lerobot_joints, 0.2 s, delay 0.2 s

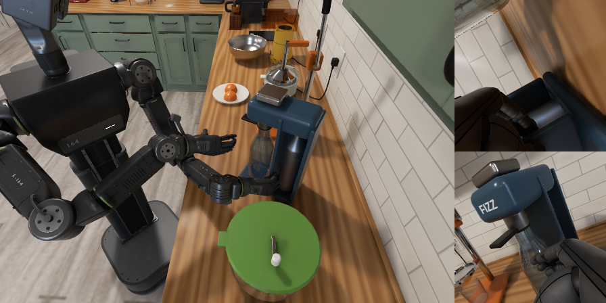R joints 66 -1 -79 97 -138 35 -80, 372 308 227, -43 80 -41, 88 47 0, 81, tips 13 -10 103, 18 89 104, 3 90 105, -11 90 102, -24 88 86. L joints 19 3 -4 88 -67 -76 -11, 538 397 71, -25 92 -29, -96 -26 -2, 6, tips 13 -29 104, 17 -47 106, 6 -47 105, -10 -48 102, -23 -48 92. Torso joints 811. Camera 840 -68 764, -52 46 -72, 67 75 -1
{"right_j1.pos": 65.6, "right_j2.pos": -1.3, "right_j3.pos": -79.2, "right_j4.pos": 96.9, "right_j5.pos": -137.9, "right_j6.pos": 35.1, "right_j7.pos": -80.0, "right_grip.pos": 100, "right_thumb_x.pos": 12.5, "right_thumb_y.pos": -10.4, "right_thumb_z.pos": 103.3, "right_index_x.pos": 17.7, "right_index_y.pos": 89.0, "right_index_z.pos": 104.3, "right_middle_x.pos": 3.3, "right_middle_y.pos": 89.6, "right_middle_z.pos": 105.3, "right_ring_x.pos": -10.5, "right_ring_y.pos": 89.9, "right_ring_z.pos": 102.2, "right_little_x.pos": -23.6, "right_little_y.pos": 87.9, "right_little_z.pos": 85.7, "left_j1.pos": 19.2, "left_j2.pos": 3.2, "left_j3.pos": -3.6, "left_j4.pos": 88.5, "left_j5.pos": -67.1, "left_j6.pos": -75.9, "left_j7.pos": -10.7, "left_grip.pos": 7, "left_thumb_x.pos": 12.9, "left_thumb_y.pos": -28.9, "left_thumb_z.pos": 104.1, "left_index_x.pos": 17.4, "left_index_y.pos": -46.8, "left_index_z.pos": 105.8, "left_middle_x.pos": 5.9, "left_middle_y.pos": -47.5, "left_middle_z.pos": 105.3, "left_ring_x.pos": -10.4, "left_ring_y.pos": -47.9, "left_ring_z.pos": 102.5, "left_little_x.pos": -23.1, "left_little_y.pos": -48.2, "left_little_z.pos": 91.8, "t1.pos": 810.7}

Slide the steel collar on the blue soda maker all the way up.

{"right_j1.pos": 68.5, "right_j2.pos": -2.6, "right_j3.pos": -81.5, "right_j4.pos": 94.3, "right_j5.pos": -135.1, "right_j6.pos": 32.1, "right_j7.pos": -80.1, "right_grip.pos": 100, "right_thumb_x.pos": 12.5, "right_thumb_y.pos": -10.3, "right_thumb_z.pos": 103.3, "right_index_x.pos": 17.8, "right_index_y.pos": 89.0, "right_index_z.pos": 104.3, "right_middle_x.pos": 3.3, "right_middle_y.pos": 89.6, "right_middle_z.pos": 105.3, "right_ring_x.pos": -10.6, "right_ring_y.pos": 89.9, "right_ring_z.pos": 102.2, "right_little_x.pos": -23.6, "right_little_y.pos": 87.8, "right_little_z.pos": 85.8, "left_j1.pos": 19.1, "left_j2.pos": 3.0, "left_j3.pos": -3.9, "left_j4.pos": 88.3, "left_j5.pos": -67.5, "left_j6.pos": -75.9, "left_j7.pos": -10.1, "left_grip.pos": 0, "left_thumb_x.pos": 19.1, "left_thumb_y.pos": -68.4, "left_thumb_z.pos": 77.8, "left_index_x.pos": 15.7, "left_index_y.pos": -22.3, "left_index_z.pos": 91.6, "left_middle_x.pos": 4.3, "left_middle_y.pos": -34.9, "left_middle_z.pos": 98.4, "left_ring_x.pos": -9.7, "left_ring_y.pos": -41.2, "left_ring_z.pos": 99.5, "left_little_x.pos": -21.1, "left_little_y.pos": -45.2, "left_little_z.pos": 90.8, "t1.pos": 810.8}
